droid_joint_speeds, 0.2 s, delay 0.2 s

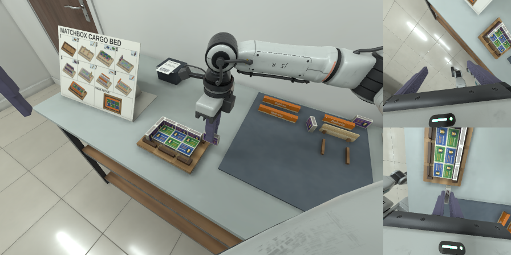R joints 81 48 -83 107 -95 93 21, 442 -217 107, -1 0 -100, 61 -79 0, 14. L joints 123 40 -107 85 -66 98 -137, 492 239 307, 0 0 -100, 0 -100 0, 128. Torso joints 382. Base. Head -22 48. Camera 143 -30 529, 62 -25 -74, -37 -93 0

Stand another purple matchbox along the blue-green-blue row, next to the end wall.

[0.05, -0.76, -0.02, -0.73, -0.05, 0.02, 0.02, 0.90, 0.00, 0.00, 0.00, 0.00, 0.00, 0.00, 0.00, 0.00, 0.000, 0.000, 0.000, 0.00, 0.00, 0.00]
